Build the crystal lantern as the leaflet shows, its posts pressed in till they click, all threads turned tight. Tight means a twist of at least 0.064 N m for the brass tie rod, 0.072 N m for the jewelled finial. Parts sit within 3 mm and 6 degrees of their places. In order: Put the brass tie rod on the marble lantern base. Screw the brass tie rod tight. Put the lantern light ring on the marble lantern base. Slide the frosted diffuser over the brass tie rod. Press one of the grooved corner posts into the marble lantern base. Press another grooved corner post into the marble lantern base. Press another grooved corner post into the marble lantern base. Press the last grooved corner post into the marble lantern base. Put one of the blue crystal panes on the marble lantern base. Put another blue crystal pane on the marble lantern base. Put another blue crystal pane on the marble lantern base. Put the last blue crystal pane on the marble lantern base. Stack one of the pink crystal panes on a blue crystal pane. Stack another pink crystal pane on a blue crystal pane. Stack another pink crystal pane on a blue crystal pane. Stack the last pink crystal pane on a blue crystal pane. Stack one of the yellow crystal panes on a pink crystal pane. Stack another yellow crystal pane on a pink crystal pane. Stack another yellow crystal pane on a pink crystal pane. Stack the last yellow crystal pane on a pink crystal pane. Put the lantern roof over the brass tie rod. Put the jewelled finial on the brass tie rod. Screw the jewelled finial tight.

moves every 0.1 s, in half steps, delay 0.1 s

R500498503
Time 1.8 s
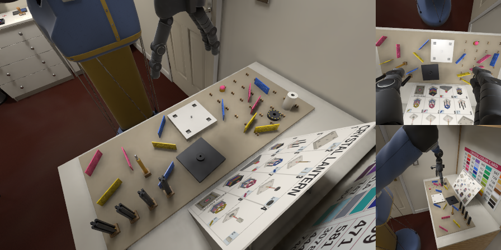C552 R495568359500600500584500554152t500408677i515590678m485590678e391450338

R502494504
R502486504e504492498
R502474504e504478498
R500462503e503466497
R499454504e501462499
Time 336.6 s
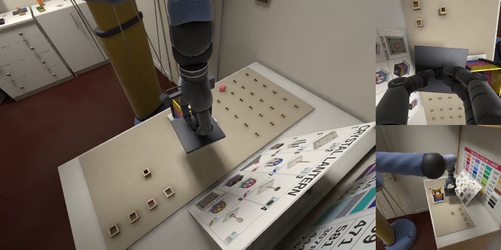C552 R500603333500600499464501593019t500479677i515520678m485520678e398482334

R490456569500572500500e493474501
R486470572502576501500e497498501
R486480574502580501500e494508500
R487484575500580500500e498508499
R485488576500580500500e500508500
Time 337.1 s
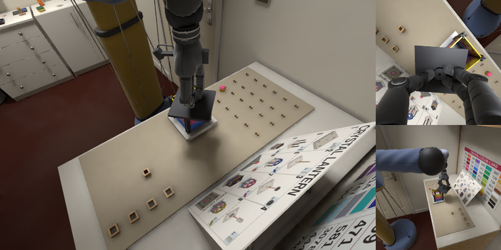C552 R497595350501600498532501595019t500479677i515520678m485520678e396476334

R489488571502576501500e508482501
R489496566502568501500e514482501
R493504551500554500500e509496499
R493518538500538500500e507514499
R496526522502522501500e501520498
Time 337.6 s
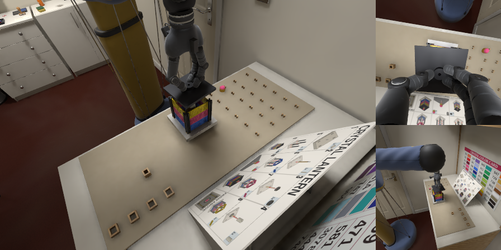C552 R494595366500600497580502560019t500479677i515520678m485520678e399474334

R498520510
R499516504
R499506504
hold
hold
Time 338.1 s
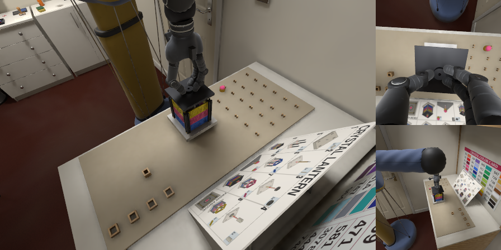C552 R494600367500600498584501555019t500479677i515520678m485520678e400477334

hold
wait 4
R503498503
R503500503499500502500
R502502505
R500502504
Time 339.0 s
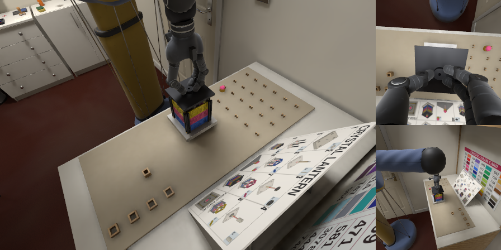C552 R494600367499600498584502555019t500479677i515520678m485520678e401478334

R500504504
R499504504
R499504502
R499504502
hold
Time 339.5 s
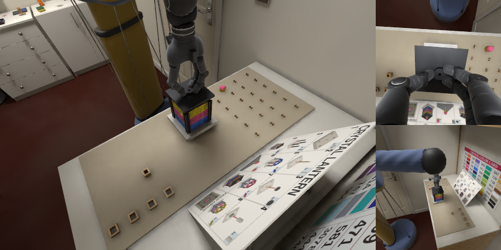C552 R494602368499600498584502555019t500479677i515520678m485520678e402479334

hold
hold
R500504504
R500512504
R499518502
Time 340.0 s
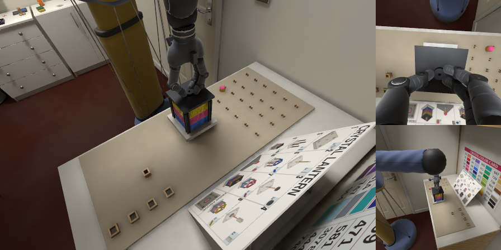C552 R495604368499600498584502555019t500479677i515520678m485520678e402479334

R499518502
R500512504
R500508504
hold
hold
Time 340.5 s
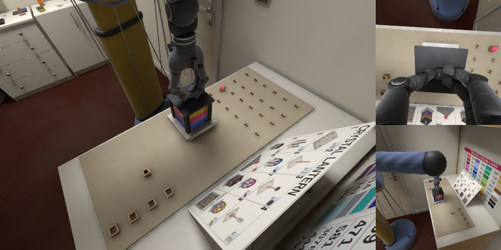C552 R495608368499600498583502555019t500479677i515520678m485520678e403482334

hold
Rt500509497i500493499m500493498
Rt500503499i500498499m500498499
Rt500499500i500501500m500501500
Rt500498500i500502500m500502500
Rt500497500i500503500m500503500
Rt500496500i500505500m500504500
Rt500493500i500507500m500507500
Rt500493500i500508501m500507501
Rt500494500i500507501m500507501
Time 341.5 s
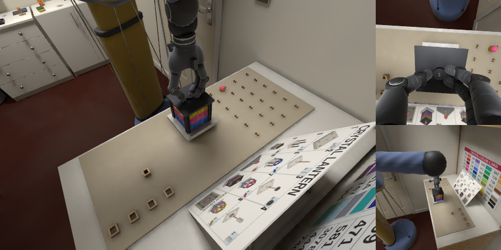C552 R495608368499600498584502555028t500474677i515525677m485524678e403482334

Ri500506501
Rt500501500
Ri500504501m500504501
hold
Rt500501500
hold
R500498504m500502501
R500486504i500502501
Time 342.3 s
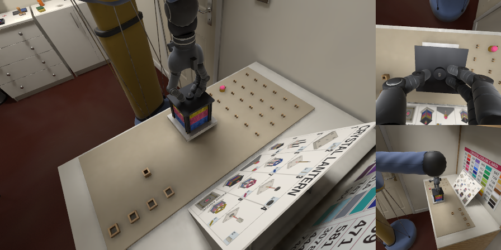C552 R495608368499600498584502555036t500471677i515530678m485529678e402482334

R500472504499498502500
R501458507499494502500i500497500m500498500e499478502
R506452511500486500500e499472502
R514464523500470500500m500498499
R525482534502454501500
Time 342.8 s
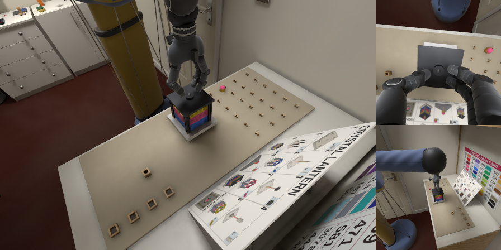C552 R495601368499600498581502559036t500471677i515530678m485529679e402478334

R534508544501438503500
R543520549501426503500e562504506
R545528555500420500500e569506510
R544530556501420498500e565508511
R542534558503420499500e564514513
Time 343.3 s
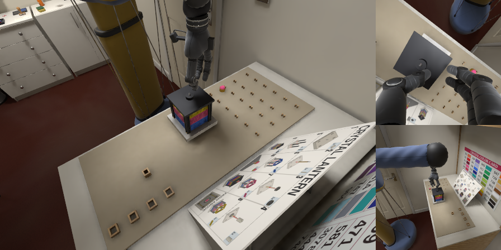C552 R505603379498600498535502594035t500471677i515529678m485528678e417477336

R541532555502420501500e569514517
R541536555500420500500e567516516
R545530555501420498500e567514520
R545532555501420498500e568512523
R541536555501422498500e566514524
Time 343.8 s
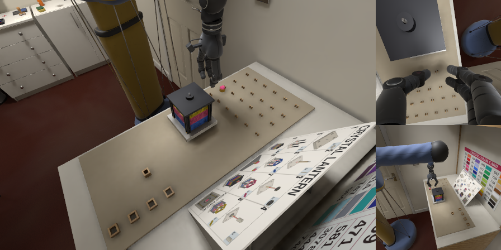C552 R517612393499600499463501593035t500471677i515529678m485528678e437479341

R545528555501420498500
R543534554503420499500
R541542553503424499500
R536546549501428498500e563518532
R531550540501442498500
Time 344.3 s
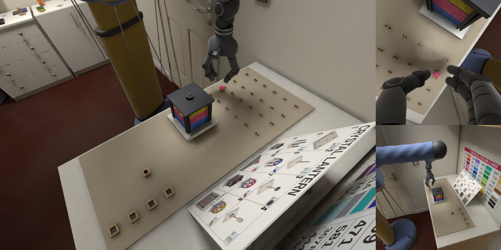C552 R528623406499600500411499545035t500471677i515529678m485528678e456483348

R522548530501458498500
R512538518501476498500
R503526510499490497500
R500514504
R499508504
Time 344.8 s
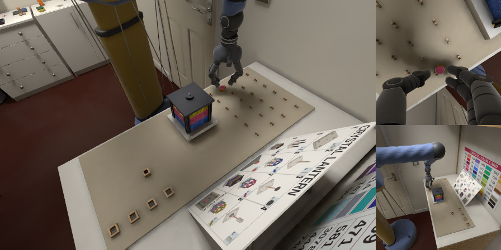C552 R534634413500600500401500512035t500471677i515529678m485528678e466488354

R499502502500500500500
hold
hold
hold
R499504504
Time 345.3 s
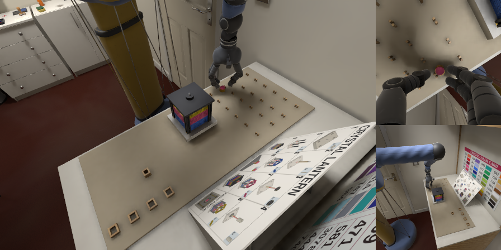C552 R534636413500600500401500512035t500471677i515529678m485528678e466489354

R499514502
R499524502
R501528503
R501522503
R499514502
